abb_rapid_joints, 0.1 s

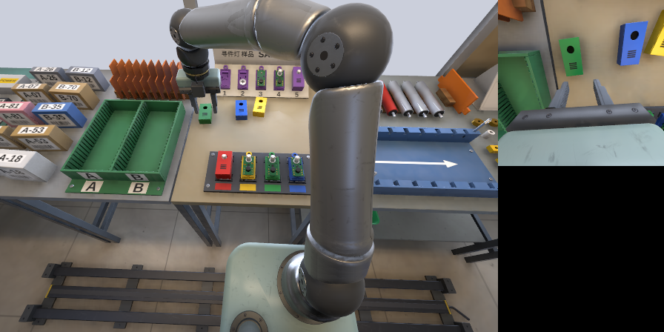R joints -7 31 40 85 -20 72 45, 492 311 72, 0 0 -100, 8 -100 0, 47. Torso joints 315. Camera 2 153 513, 54 3 -84, 5 -100 0
MoveAbsJ [-7.0,30.9,40.2,85.2,-20.3,71.5,45.2], vmax, fine, tool0;
g_MoveTo 47.1;
Set_torso [315.3];

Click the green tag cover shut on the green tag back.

MoveAbsJ [-9.9,36.2,38.4,78.3,-22.7,73.2,44.2], vmax, fine, tool0;
